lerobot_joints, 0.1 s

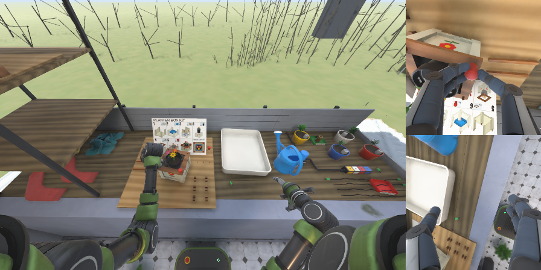R joints 46 -23 142 43 -76 119, 372 -390 255, 37 -18 -91, -91 -29 -31, 124, tips 0 -71 145, 12 70 147, -12 70 147. L joints 2 11 102 -34 -95 -101, 576 288 180, 22 -10 -97, 9 99 -8, 13, tips 0 14 144, 12 -14 146, -12 -18 146. Torso joints 840. Base. Head 0 46. Camera 113 0 928, 70 0 -72, 0 -100 0
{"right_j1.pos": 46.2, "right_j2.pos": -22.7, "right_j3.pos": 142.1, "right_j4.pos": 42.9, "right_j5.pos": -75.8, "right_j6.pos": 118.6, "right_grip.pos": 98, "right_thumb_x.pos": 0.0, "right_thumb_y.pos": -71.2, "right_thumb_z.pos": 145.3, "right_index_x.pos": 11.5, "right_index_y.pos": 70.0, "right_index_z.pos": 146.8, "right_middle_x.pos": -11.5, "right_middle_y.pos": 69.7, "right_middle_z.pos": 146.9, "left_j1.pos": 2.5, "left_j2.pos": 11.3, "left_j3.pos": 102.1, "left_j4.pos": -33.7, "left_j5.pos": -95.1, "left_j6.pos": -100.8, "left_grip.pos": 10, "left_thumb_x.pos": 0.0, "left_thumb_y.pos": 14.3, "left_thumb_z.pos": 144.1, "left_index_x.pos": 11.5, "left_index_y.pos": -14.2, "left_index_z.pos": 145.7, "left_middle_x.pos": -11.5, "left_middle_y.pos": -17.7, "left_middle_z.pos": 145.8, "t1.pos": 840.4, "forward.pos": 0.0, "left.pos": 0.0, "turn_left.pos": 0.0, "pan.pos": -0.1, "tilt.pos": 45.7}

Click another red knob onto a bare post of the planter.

{"right_j1.pos": 46.2, "right_j2.pos": -22.7, "right_j3.pos": 142.1, "right_j4.pos": 42.8, "right_j5.pos": -75.8, "right_j6.pos": 118.6, "right_grip.pos": 98, "right_thumb_x.pos": 0.0, "right_thumb_y.pos": -71.2, "right_thumb_z.pos": 145.4, "right_index_x.pos": 11.5, "right_index_y.pos": 69.9, "right_index_z.pos": 146.8, "right_middle_x.pos": -11.5, "right_middle_y.pos": 69.6, "right_middle_z.pos": 146.9, "left_j1.pos": 2.5, "left_j2.pos": 11.2, "left_j3.pos": 101.8, "left_j4.pos": -33.7, "left_j5.pos": -94.8, "left_j6.pos": -100.6, "left_grip.pos": 0, "left_thumb_x.pos": 0.0, "left_thumb_y.pos": 8.3, "left_thumb_z.pos": 142.1, "left_index_x.pos": 11.5, "left_index_y.pos": -9.7, "left_index_z.pos": 144.7, "left_middle_x.pos": -11.5, "left_middle_y.pos": -12.2, "left_middle_z.pos": 144.3, "t1.pos": 840.4, "forward.pos": 0.0, "left.pos": -0.2, "turn_left.pos": 0.0, "pan.pos": 0.0, "tilt.pos": 45.7}
